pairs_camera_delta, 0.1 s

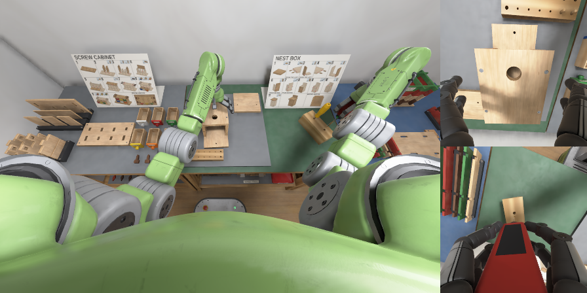R 588 -163 694, 1 42 91, -94 32 -14, 33, tips 20 -25 146, 18 25 145, -18 27 146, -18 -23 145. L -29 -183 751, 0 41 91, -100 5 -2, 126, tips 18 90 137, 18 -90 136, -18 -90 137, -18 90 136. Base. Head 0 65. Camera 782, 0 -42 -91

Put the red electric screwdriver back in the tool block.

R: position x=+0 y=+0 z=+0 grip=-15 thumb thumb_x=-1 thumb_y=+40 thumb_z=-23 index index_x=+0 index_y=-51 index_z=-33 middle middle_x=+0 middle_y=-54 middle_z=-35 ring ring_x=+0 ring_y=+49 ring_z=-33 | L: position x=+0 y=+0 z=+1 grip=-1 index index_x=+0 index_y=+0 index_z=+0 middle middle_x=+0 middle_y=+0 middle_z=-1 ring ring_x=+0 ring_y=-1 ring_z=+0 | base forward=+0 left=+0 turn_left=+0.0
